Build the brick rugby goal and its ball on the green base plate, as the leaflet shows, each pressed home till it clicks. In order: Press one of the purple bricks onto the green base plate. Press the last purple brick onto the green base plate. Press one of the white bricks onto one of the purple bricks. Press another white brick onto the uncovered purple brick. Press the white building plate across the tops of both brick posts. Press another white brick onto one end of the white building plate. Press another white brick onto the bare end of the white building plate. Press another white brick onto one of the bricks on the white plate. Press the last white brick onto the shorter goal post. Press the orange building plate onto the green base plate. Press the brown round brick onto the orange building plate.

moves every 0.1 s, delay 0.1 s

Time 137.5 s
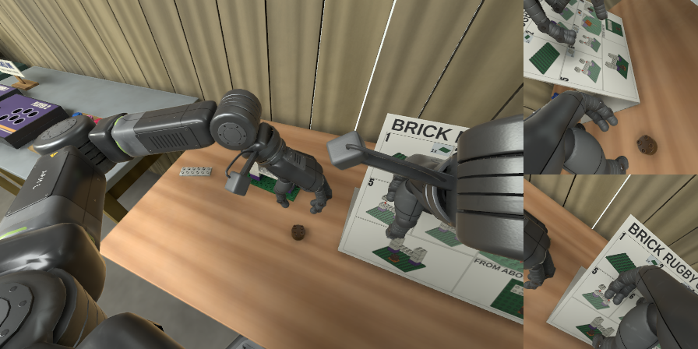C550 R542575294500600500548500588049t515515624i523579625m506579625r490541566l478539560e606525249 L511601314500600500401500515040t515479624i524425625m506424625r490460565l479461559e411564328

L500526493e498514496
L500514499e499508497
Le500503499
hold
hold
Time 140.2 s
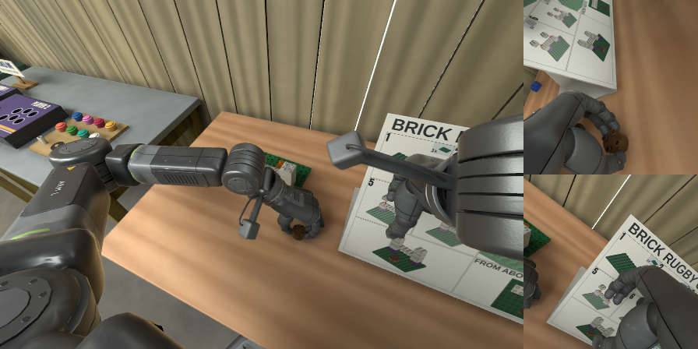C550 R542575294500600500548500588049t515515624i523579625m506579625r490541566l478539560e606525249 L511621311500600500401500512025t515474624i524433626m506433625r490460563l479461557e410573325

L501476499t501488497m500507498r500500497l501499498
L501462499500501500500l500500498e502482506
L501451499500502500500r500500497l500500498e503476507
L500443499500503500500t501487497r500500497l500500498
L500440500500504500500
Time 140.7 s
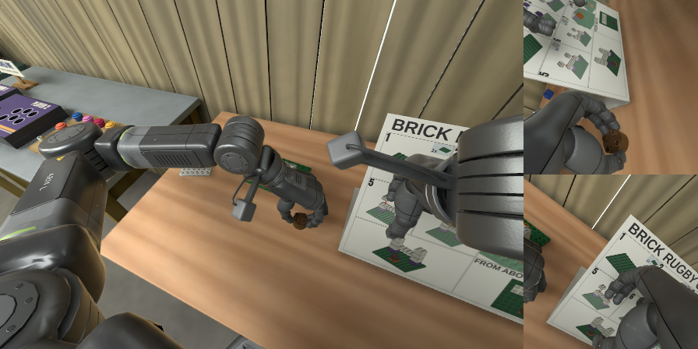C550 R542576294500600500548500588049t515515624i523579625m506579625r490541566l478539560e606525249 L511602311500600500401500514025t515474624i524434625m506434625r490460560l479460554e412564328

L499440504500505500500r500499497l500499498
L498443512500506500500
L495454526500507500500
L491466541500508500500r499499499l500499499
L489482551499508501500
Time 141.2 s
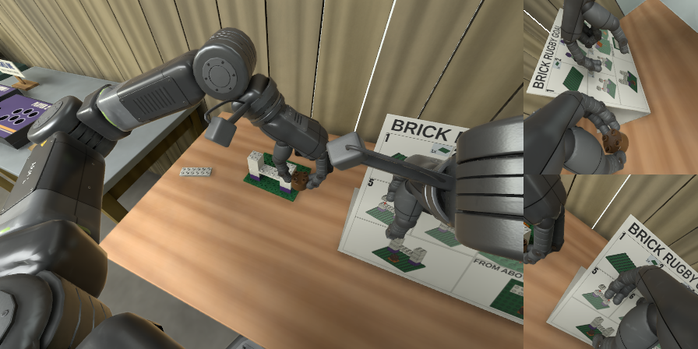C550 R542576294500600500548500588049t515515624i523579625m506579625r490541566l478539560e606525249 L509577321500600500403500525025t515474624i524434625m506434625r490459557l479459552e414555330

L489493556500508500500
L491499558500509500500r500498499l500499499e509501504
L493501558501509500500
L497504557501509501500
L500510554501508501500
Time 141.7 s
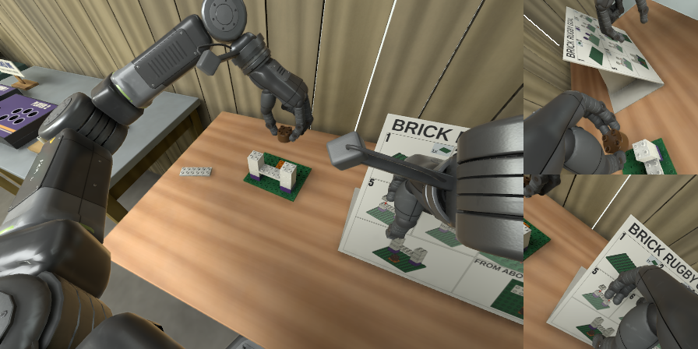C550 R542575294500600500548500588049t515515624i523579625m506579625r490541566l478539560e606525249 L505575348500600499408501538025t515474624i524434625m506434625r490457556l478458551e418555331

L502527542501507500500
L502544528501506500500
L501555514501505500500e506520500
L500556505501504500500e501520498
L500555500501503500500
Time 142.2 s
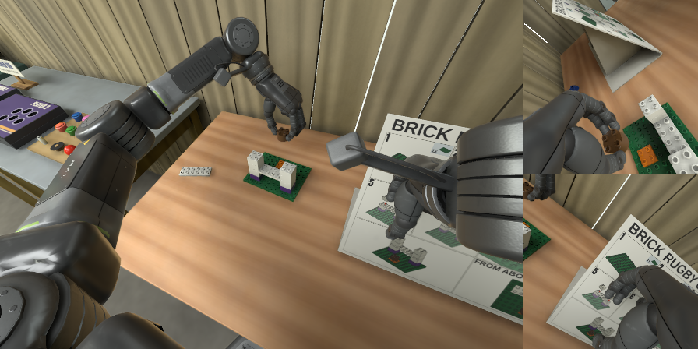C550 R542575294500600500548500588049t515515624i523579625m506579625r490541566l478539560e606524249 L506597364500600499413501549025t515474624i524434625m506434625r490457556l478458551e427563333

L500550499501502500500
L501538498501502500500
L500526499
L500513499
hold
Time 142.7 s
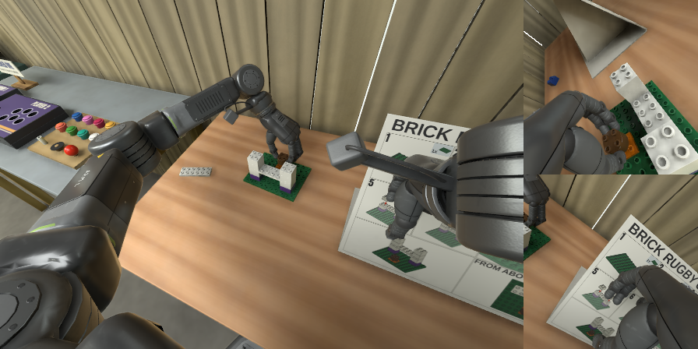C550 R542575294500600500548500588049t515515624i523579625m506579625r490541566l478539560e606525249 L506615364500600500414500551025t515474624i524434625m506434625r490457556l478458551e427571332

hold
hold
L500499499
L499501499501499500500
L499502499
L500502499
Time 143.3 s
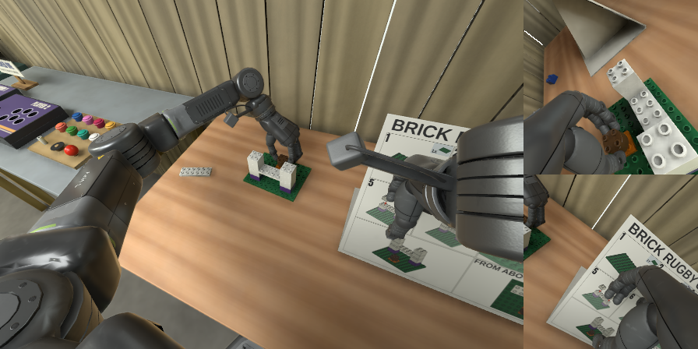C550 R542576294500600500548500588049t515515624i523579625m506579625r490541566l478539560e606525249 L505616364500600501414500551025t515474624i524434625m506434625r490457556l478458551e426572331

L501501499
L501501498
L500501499
L500501499
L500502499
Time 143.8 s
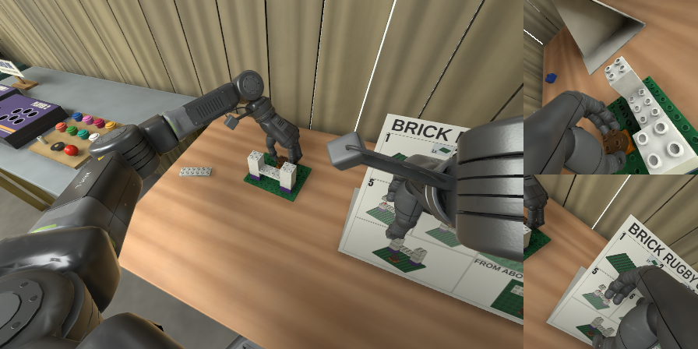C550 R542575294500600500548500588049t515515624i523579625m506579625r490541566l478539560e606525249 L506617364500600501414500551025t515474624i524434625m506434625r490457556l478458551e427572331

L500503499
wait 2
Lt502484496i499507499m500508497l500501500
Lt503474491i499512497m499512495r500501501l501501501
L500504499t503470489i498514496m499514494
L500507499t503469488i498515495m499515494
L500510499t503470489r500499499l500500499
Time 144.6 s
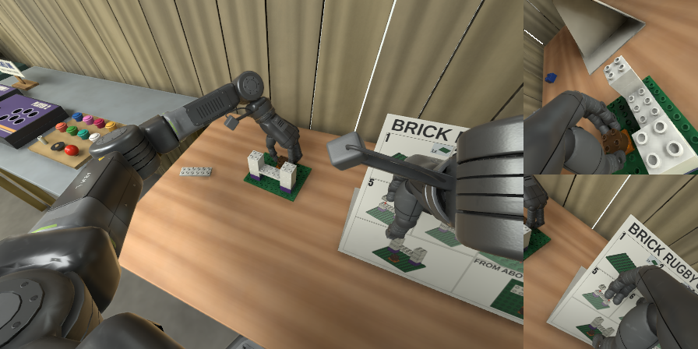C550 R542576294500600500548500588049t515515624i523579625m506579625r490541566l478539560e606525249 L506618365501600501414500551023t515473624i524434625m505434625r490458557l479459552e427573332

L500511499
hold
L500510499
hold
hold
L500504499t504463483i497519493m500518492
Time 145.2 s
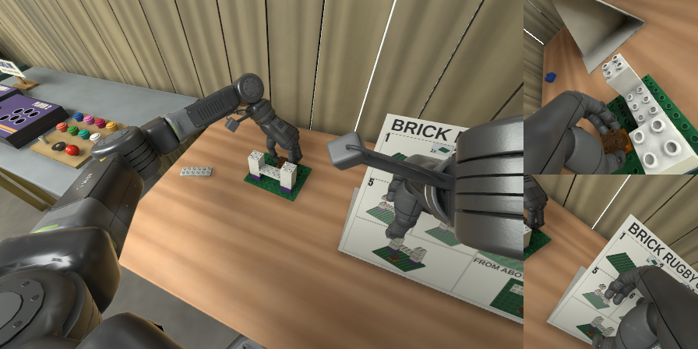C550 R542576294500600500548500588049t515515624i523579625m506579625r490541566l478539560e606525250 L506619365501600501414500551023t515473624i524435625m505435625r490457556l478459551e427573332

L500499499t503470488i497515495m500514494
L500498499t501490498i499505499m500505499
L500498498t500501500i500499500m500499500
Lt500501500i500499500m500499500
Lt500502500i500498500m500498500
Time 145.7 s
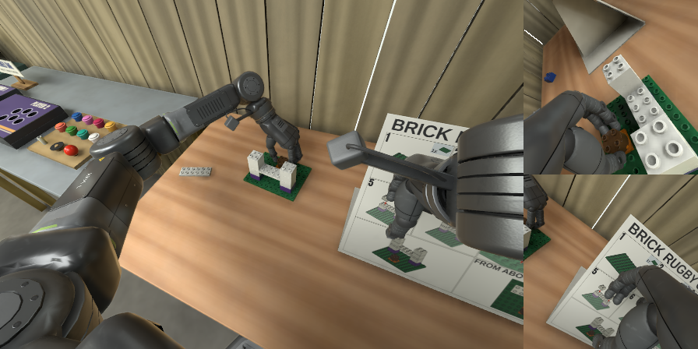C550 R542575294500600500548500588049t515515624i523579625m506579625r490541566l478539560e606525249 L506618364500600501414500551027t515475624i525433625m505433625r490457556l478459551e427573331

Lt500502500i500498500m500498500
Lt500505500i500494500m500494500r500501501l500501501
Lt500505500i499494500m501494500r500501502
Lr500502506l500501504
Lr500501504l501501504
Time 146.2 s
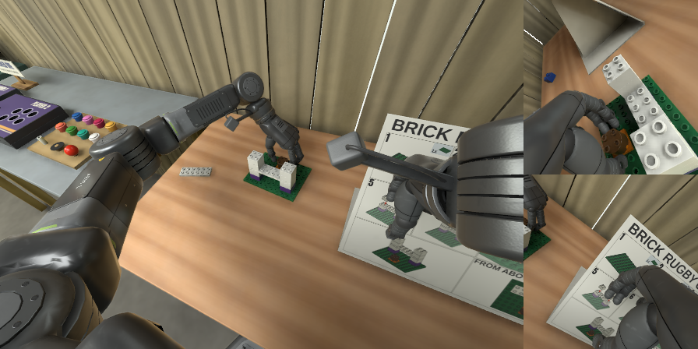C550 R542575294500600500548500588049t515515624i523579625m506579625r490541566l478539560e606525249 L506618364500600501414500551038t515480624i524427625m506427625r490458558l478460552e427573331

L500498499t500502500i500498500m500498500r500502507l501501506
L501492499t500503500i500496500m500496500e501494502
L501484499t500503500r500501505l500500504
L501475499l500500502
L500469498t500502500i500498500m500498500
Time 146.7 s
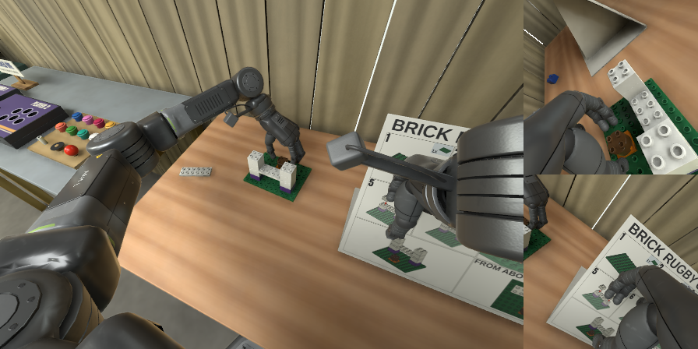C550 R542575294500600500548500588049t515515624i523579625m506579625r490541566l478539560e606525249 L506614364500600501414500551045t515483624i524423625m506423625r490460565l479461559e426571332

L500463499t500507500i500493500m500493500
L500459499t500513500i500488500m500488500
L501459499t500517500i500483500m500484500
L501462498t500518500i500482500m500482500e504482504
L501469499t500517499i500483499m500482500
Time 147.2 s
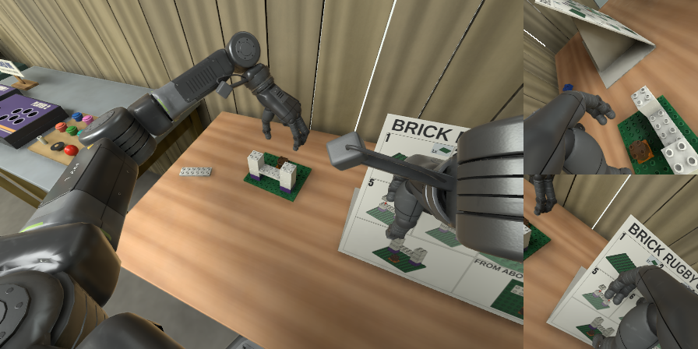C550 R542575294500600500548500588049t515515624i523579625m506579625r490541566l478539560e606525249 L506594364500600501414500551081t515501624i524405626m506406626r490460566l478461559e427562334

L500476499m500488500
L500486499
hold
hold
hold
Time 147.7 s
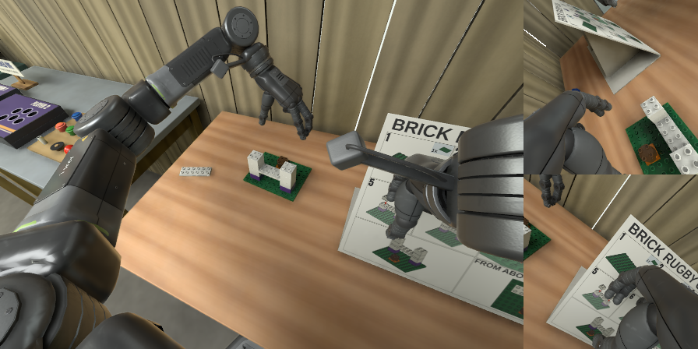C550 R542575294500600500548500588049t515515624i523579625m506579625r490541566l478539560e606524249 L506587364500600501414500551096t515512623i524394624m506394626r490460566l478461559e428559334

hold
hold
hold
hold
hold
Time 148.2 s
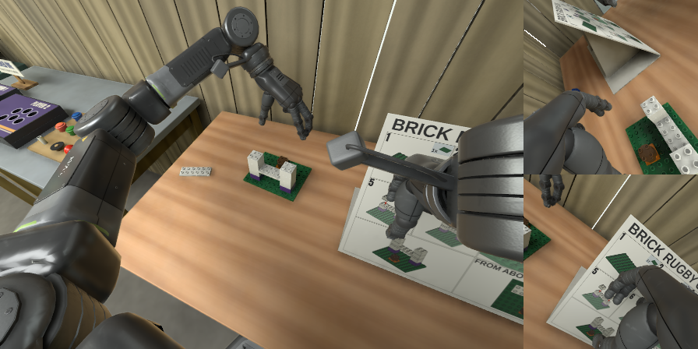C550 R542575294500600500548500588049t515515624i523579625m506579625r490541566l478539560e606524249 L506588364500600501414500551096t515512623i524394624m506394626r490460566l478461559e428559334

hold
hold
hold
hold
hold
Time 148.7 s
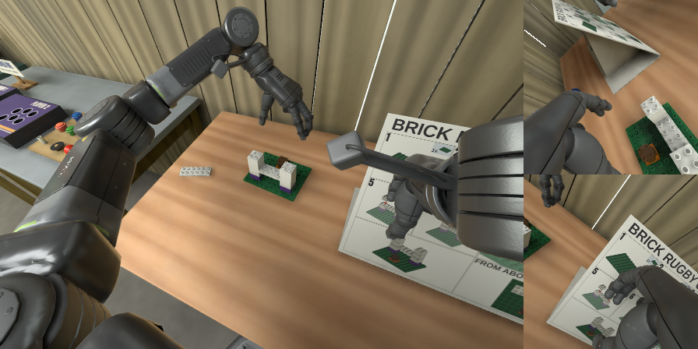C550 R542575294500600500548500588049t515515624i523579625m506579625r490541566l478539560e606524249 L506588364500600501414500551096t515512623i524394624m506394626r490460566l478461559e428559334

done
